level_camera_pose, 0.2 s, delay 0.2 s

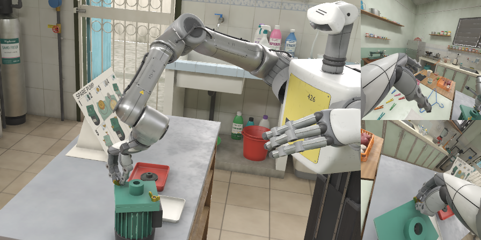R -134 645 1104, 0 100 -1, -71 0 71, 6, tips 17 39 133, 25 64 134, 7 59 135, -12 46 60. L 221 328 733, -67 62 40, 69 33 65, 104, tips 9 10 133, 25 -112 135, 7 -113 135, -11 -113 131. Base. Camera 818, 2 38 93, 100 -6 0
R466661526500600499429500571006t500500500i500500500m500500500r500500500 L555582433433562540569533565104t500500500i500500500m500500500r500500500 B500500500

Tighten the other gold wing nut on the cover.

R466662526500600500484500599000t501518494i499494498m499491496 L555582433433562540569532565104
